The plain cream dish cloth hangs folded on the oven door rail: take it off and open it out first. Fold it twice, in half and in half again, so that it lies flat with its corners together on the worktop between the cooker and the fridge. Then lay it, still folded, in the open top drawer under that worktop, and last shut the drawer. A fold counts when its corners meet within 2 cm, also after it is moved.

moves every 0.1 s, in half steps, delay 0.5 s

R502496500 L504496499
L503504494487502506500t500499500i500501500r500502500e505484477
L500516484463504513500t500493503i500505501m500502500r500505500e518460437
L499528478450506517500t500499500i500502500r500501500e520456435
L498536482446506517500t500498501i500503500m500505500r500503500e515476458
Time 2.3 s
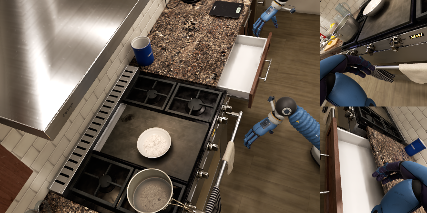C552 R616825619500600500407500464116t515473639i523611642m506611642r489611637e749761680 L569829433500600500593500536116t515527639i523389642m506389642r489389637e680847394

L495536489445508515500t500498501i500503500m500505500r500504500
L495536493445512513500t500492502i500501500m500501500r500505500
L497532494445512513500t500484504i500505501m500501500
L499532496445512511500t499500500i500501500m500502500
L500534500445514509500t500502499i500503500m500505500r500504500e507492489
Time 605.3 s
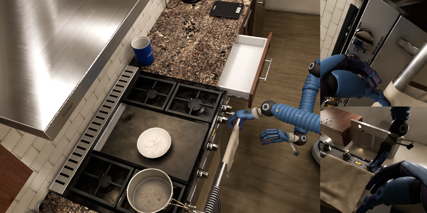C552 R592918476403522490477403510037t515515644i523567642m506567642r489568637e698888584 L552876480466593482589525461034t515483645i523434642m506434642r489433638e679793403

L488512507
L490512507r500494500
L492514504498502494500r500492501
L492512504r500490501
R502498500 L492514504r501489501
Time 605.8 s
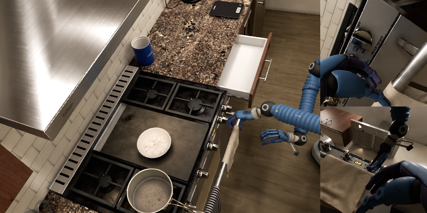C552 R592918476403522490477403510037t515515644i523567642m506567642r489568637e698888584 L551877481466592483589526462034t515483645i523434642m506434642r489437637e679795404

L494512504r501488501
L496516504t500499500i500501500m500501500r500492501
L498514504t500498500r500497501
L498510502t500492500i500504499m500502499r500499501
L502500502t501485501i500506498m500503499
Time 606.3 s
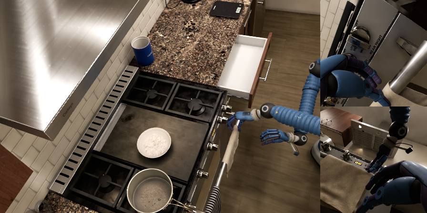C552 R592918476403522490477403510037t515515644i523567642m506567642r489568637e698888584 L550879481462591484588530463034t515483645i523434642m506434642r489441637e680799405

R502494500 L506496500t501483501r500501500
L504494500t502480501i499505499m500503500
L504490498t502478500i499505499m500503499r500501500
L502490500i499506498r500501500
L500490500t502480500i499507498m500503500r500502500
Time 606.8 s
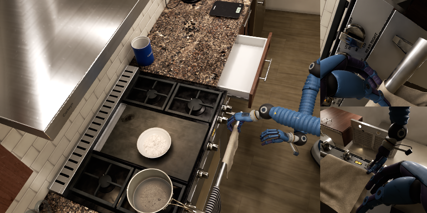C552 R592919476403522490477403510037t515515644i523567642m506567642r489568637e698888584 L549882482464592483588528462035t514485644i523436642m506435642r489438637e679800407

L500492500t503481500i500507498m500503500r500503500
L500494498i500506499
L500494498t502488500i500503500r500502500
L502494500t502494500i500500501m500499501r500502500
L502494500
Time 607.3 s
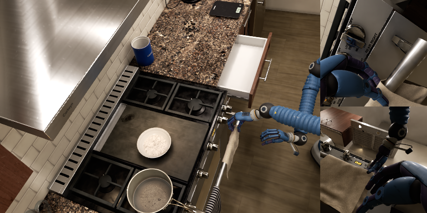C552 R592918476403522490477403510037t515515644i523567642m506567642r489568637e698888584 L550881481467593483589525461022t513478645i522441640m506440640r489440637e679798406

L502494498t502494500r500502500
L502492498t502492500i500502500m500501500
Lt502491500
L502492498t501490500i500503499m500502500r500501500
L502492498t501489500i500504499m500502500r500502500
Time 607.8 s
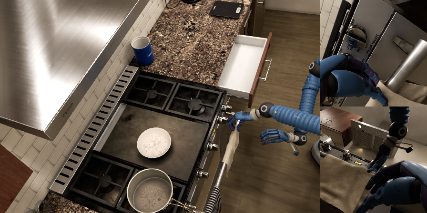C552 R592919476403522490477403510037t515515644i523567642m506567642r489568637e698888584 L551880481467593482589525461018t513476645i522443641m506442641r489444637e679797406

Lt501488500i500504499m500503500
Lt502487499i499504499m500503499r500502500
Lt502486499i499504499m500503499r500502500
Lt502485499i499505499m500503499r500502500
L500496500t502484499i499506498m500504499r500502500
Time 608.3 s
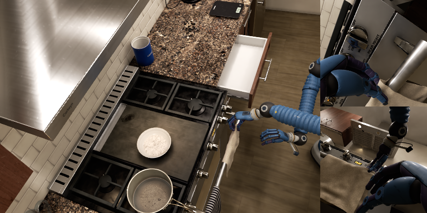C552 R592918476403522490477403510037t515515644i523567642m506567642r489568637e698888584 L551880481467593482589525461014t514473644i522445641m506443641r490445637e679797405

L502494500t502482499i499506498m500504499r500502500
L502494500t503481498i499507498m499505499
L502494500r500502500e498496506
L504488500t503485498i499509497m500506498r500502500
L506480498t503484497i499510496m500508497r500503500
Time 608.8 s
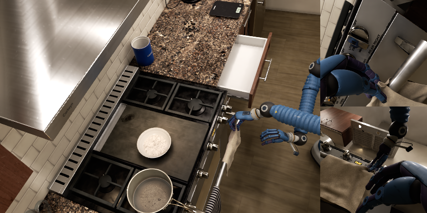C552 R592918476403522490477403510037t515515644i523567642m506567642r489568637e698888584 L551879481467593482589524461007t514469644i522449640m506446641r490449637e679797405

L508478496t502484498i499511496
L508476496r500502500
Lt502482498i498511496m500508497r500502500
hold
L502496500
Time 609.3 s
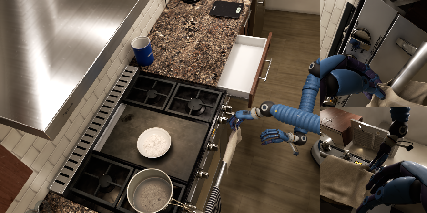C552 R591919476403522490477403510037t515515644i523567642m506567642r489568637e698888584 L551877481467593482589525461001t514463644i523448642m506446642r490452637e679795405

hold
hold
hold
L502494498
hold
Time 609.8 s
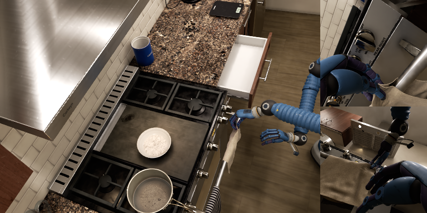C552 R592918476403522490477403510037t515515644i523567642m506567642r489568637e698888584 L552874481466593483589525461000t514463644i524449642m506447643r490455638e679793403

hold
hold
R514496503 L504470496
R526494507e507502512 L504446492t502476496i497514494m499510496e498468492
R532492508e507502516 L503434490t503474495
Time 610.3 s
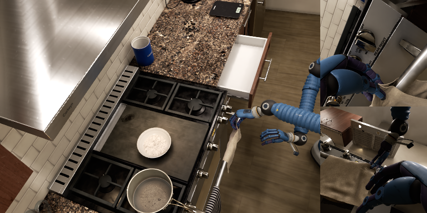C552 R592919476403522490477403510037t515515644i523567642m506567642r489568637e698888584 L552874481467593483589525461000t514463644i524449642m506448643r490455638e679793403

R530490508 L504436492t503473495i496515494m500510495
R528490509 L504438492m500510495r500501500
R528486509498500500500 L501436490m500511495
R529478511492500502500 L503436486i497516493e501464490
R529468511486500503500 L505432484e503462488
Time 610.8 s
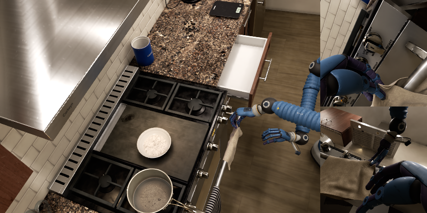C552 R595918477403522490477403510037t515515644i523567642m506567642r489568637e699889586 L552867480466593482589525461000t514463644i524449642m506448643r490455638e679789401

R531460510482500503500 L505430482502500502500t503473495e507462484
R529452511478498505500 L505428480502500504500
R529450511478498505500 L505432478
R529450511478500505500e507504514 L505434478500500502500
R529446511478500505500 L505430480502500502500e509466484
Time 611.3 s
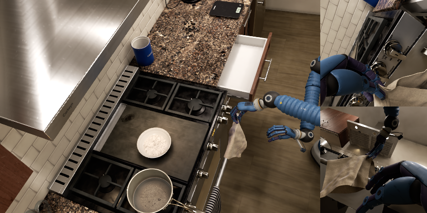C552 R603915479403521489478404514037t515515644i523567642m506567642r489568637e703889591 L552851477466593482589525461000t514463644i522449643m506448643r490456638e680779397

R526446509478498505500 L507430478502500502500e511466481
R524444509476498505500 L509428476500500504500e511468481
R524444507474498503500 L511432475e513470481
R522438505470498504500 L511432473e513468483
R522434503466496504500e506496494 L513432473502500500500e515464481
